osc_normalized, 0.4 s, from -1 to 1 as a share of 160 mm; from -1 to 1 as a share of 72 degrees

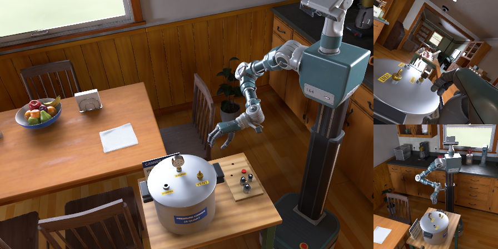R 427 -258 1012, 53 -17 -83, 73 -41 55, 47, tips 15 16 124, 24 78 126, 6 78 126, -10 40 66, -22 39 60. Base. Camera 1223 571 2089, -47 -62 -63, -75 66 -9

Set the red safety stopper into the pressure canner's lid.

[-0.390, 0.062, -0.452, -0.019, 0.015, 0.020, 0.17, 0.006, 0.048, -0.009, -0.001, -0.034, -0.005, 0.000, -0.037, -0.007, 0.000, 0.000, -0.007, 0.004, 0.001, -0.003, 0.000, 0.000, 0.000]
